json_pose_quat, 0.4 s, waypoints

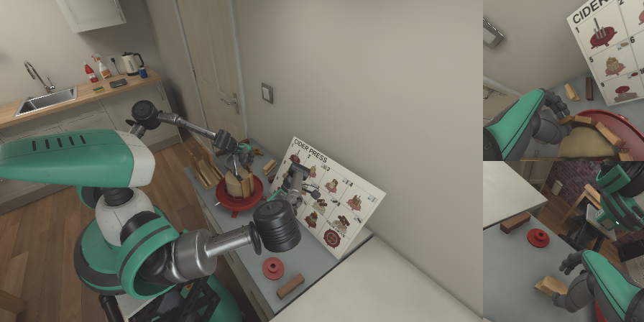R 464 -253 74, 0 -1 -100, -98 19 0, 44, tips 15 18 124, 24 76 125, 6 76 125, -10 40 66, -21 38 59. L 558 15 161, -1 -1 -100, -99 -11 1, 14, tips 14 -33 124, 24 -62 125, 5 -62 125, -11 -43 56, -22 -42 51. Base. Camera 59 -579 831, 48 60 -64, 72 -69 -11
{"right": {"position": [0.464, -0.253, 0.074], "rotation": [0.003, 0.635, -0.773, 0.001], "gripper": 0.044, "thumb": [0.015, 0.018, 0.124], "index": [0.024, 0.076, 0.125], "middle": [0.006, 0.076, 0.125], "ring": [-0.010, 0.040, 0.066], "little": [-0.021, 0.038, 0.059]}, "left": {"position": [0.558, 0.015, 0.161], "rotation": [0.006, 0.746, -0.666, 0.000], "gripper": 0.014, "thumb": [0.014, -0.033, 0.124], "index": [0.024, -0.062, 0.125], "middle": [0.005, -0.062, 0.125], "ring": [-0.011, -0.043, 0.056], "little": [-0.022, -0.042, 0.051]}, "base": [0.000, 0.000, 0.000]}

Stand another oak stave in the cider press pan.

{"right": {"position": [0.464, -0.253, 0.075], "gripper": 0.043, "thumb": [0.015, 0.017, 0.124], "index": [0.024, 0.077, 0.125], "middle": [0.006, 0.077, 0.125], "ring": [-0.010, 0.040, 0.065], "little": [-0.021, 0.039, 0.059]}, "left": {"position": [0.557, 0.084, 0.184], "rotation": [0.008, 0.745, -0.666, 0.001], "gripper": 0.023, "thumb": [0.015, -0.028, 0.124], "index": [0.024, -0.065, 0.125], "middle": [0.006, -0.066, 0.125], "ring": [-0.009, -0.039, 0.063], "little": [-0.021, -0.039, 0.056]}, "base": [0.001, 0.000, 0.000]}
